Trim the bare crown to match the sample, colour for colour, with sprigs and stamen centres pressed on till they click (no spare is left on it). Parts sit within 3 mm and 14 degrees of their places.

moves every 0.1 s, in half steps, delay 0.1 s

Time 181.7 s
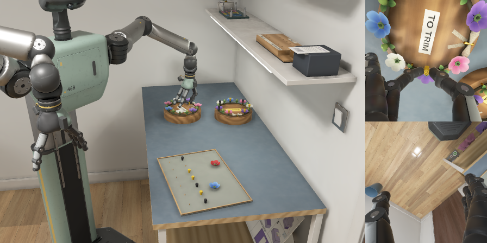C527 R411643471500600500561500580126t500425645i523574647m500574647r477574647e338551480 L510713731497600497579504562007t500514644i523412641m500489646r477416643e449603719

L501488604502496501500
L501496596502494501500
L499514572500494500500
L498524545
L499520520
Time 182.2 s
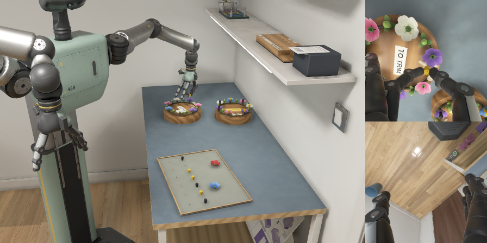C527 R411643471500600500561500580126t500425645i523574647m500574647r477574647e338551480 L512713756497600496576505565007t500514644i523412641m500489646r477416643e462607715

L497512503
L496504499
hold
hold
hold
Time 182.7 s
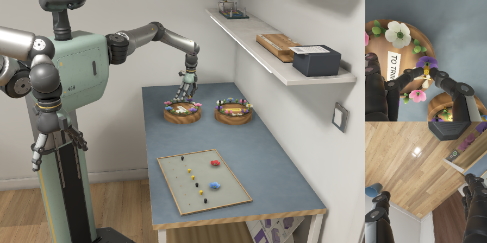C527 R411643471500600500561500580126t500425645i523574647m500574647r477574647e338551480 L512717759497600496575505566007t500514644i523412641m500489646r477416643e465609713

L498502499
L498506501498500499500
L496508501
L498508499
L499504498
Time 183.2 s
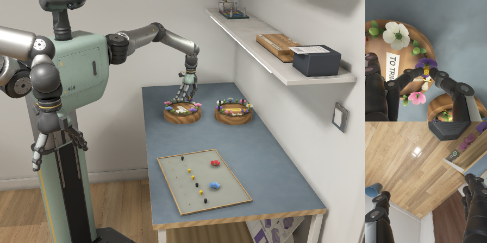C527 R411643471500600500561500580126t500425645i523574647m500574647r477574647e338551480 L512718759497600495575505565007t500514644i523412641m500489646r477416643e466610713

hold
hold
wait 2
L496496499
hold
hold
